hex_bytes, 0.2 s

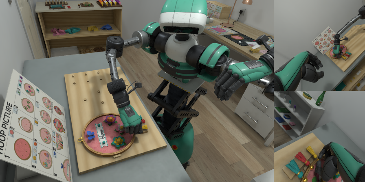R 25 649 539, 4 100 1, 60 -2 -80, 0, tips 17 34 107, 19 55 108, 6 44 66, -10 43 58, -22 41 53. L 291 347 457, -26 97 -2, 96 26 13, 12, tips 15 -33 125, 21 -60 125, 4 -60 126, -12 -61 122, -28 -63 109. Base. Camera 1504, 4 61 79, 100 -6 0

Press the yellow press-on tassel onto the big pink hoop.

800800800800800800FFF800800800800800800800800800800800800800800800800800800800800800DFB800800800800800800800800800800800800800800800800800800
